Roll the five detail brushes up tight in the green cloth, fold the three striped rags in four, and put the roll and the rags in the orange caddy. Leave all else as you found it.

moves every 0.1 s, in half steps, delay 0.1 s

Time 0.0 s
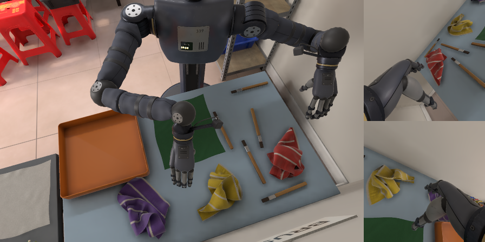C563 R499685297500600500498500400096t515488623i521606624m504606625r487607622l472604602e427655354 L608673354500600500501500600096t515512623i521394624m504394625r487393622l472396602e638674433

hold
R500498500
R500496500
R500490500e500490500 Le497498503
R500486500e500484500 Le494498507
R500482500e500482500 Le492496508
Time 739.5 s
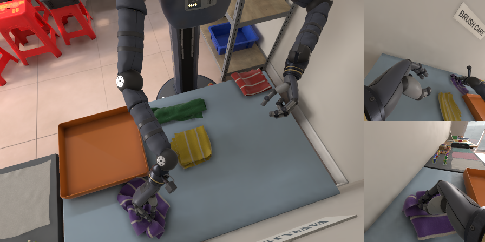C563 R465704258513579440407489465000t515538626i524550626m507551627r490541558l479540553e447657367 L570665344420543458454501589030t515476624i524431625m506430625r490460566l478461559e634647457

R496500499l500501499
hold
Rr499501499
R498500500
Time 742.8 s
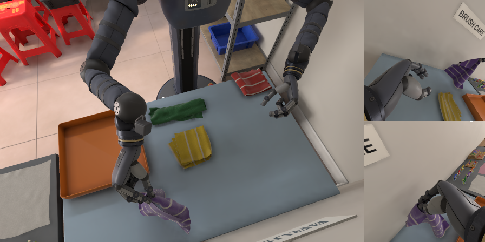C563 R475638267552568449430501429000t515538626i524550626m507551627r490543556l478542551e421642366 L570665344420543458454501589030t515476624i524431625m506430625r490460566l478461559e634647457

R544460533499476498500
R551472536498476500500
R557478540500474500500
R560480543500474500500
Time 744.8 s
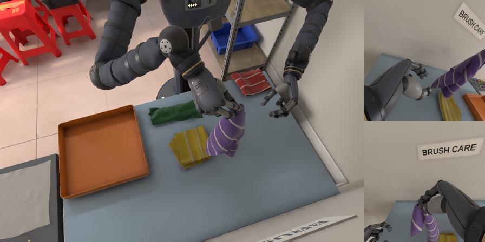C563 R530621320570571497507488401000t515538626i524550626m507551627r490543556l478542551e432640361 L570665344420543458454500589030t515476624i524431625m506430625r490460566l478461559e634647457

R521500532495490503500
R512502519498494501500
R506500510
hold
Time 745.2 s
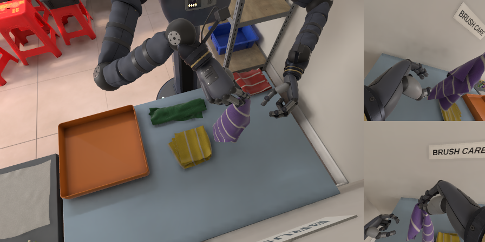C563 R535622328569572499515485402000t515538626i524550626m507551627r490543556l478542551e434640360 L570665344420543458454501589030t515476624i524431625m506430625r490460566l478461559e634647457

hold
hold
hold
hold
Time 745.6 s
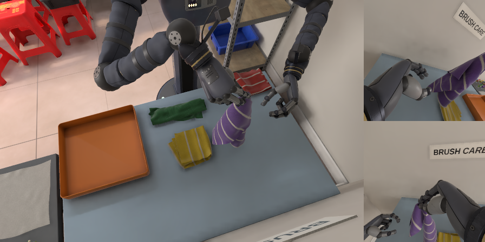C563 R536622328569572500515485402000t515538626i524550626m507551627r490543556l478542551e434640360 L570665344420543458454501589030t515476624i524431625m506430625r490460566l478461559e634647457

hold
hold
hold
hold
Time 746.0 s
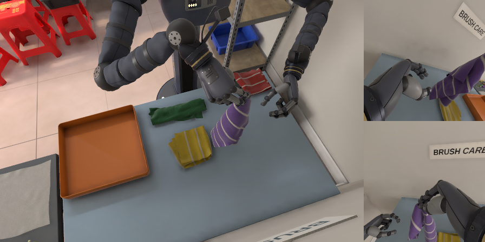C563 R536622328569572500515485402000t515538626i524550626m507551627r490543556l478542551e434640360 L570665344420543458454500589030t515476624i524431625m506430625r490460566l478461559e634647457

hold
hold
hold
hold
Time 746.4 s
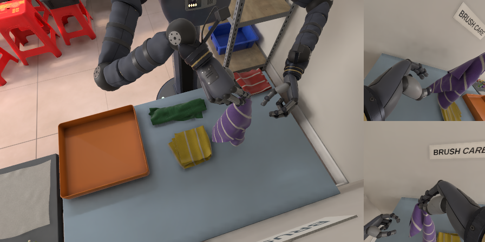C563 R536622328569572500515485402000t515538626i524550626m507551627r490543556l478542551e434640360 L570665344420543458454500589030t515476624i524431625m506430625r490460566l478461559e634647457

hold
hold
hold
hold
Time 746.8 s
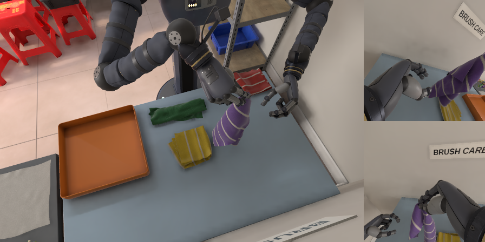C563 R536622328569572500515485402000t515538626i524550626m507551627r490543556l478542551e434640360 L570665344420543458454500589030t515476624i524431625m506430625r490460566l478461559e634647457

hold
hold
hold
hold
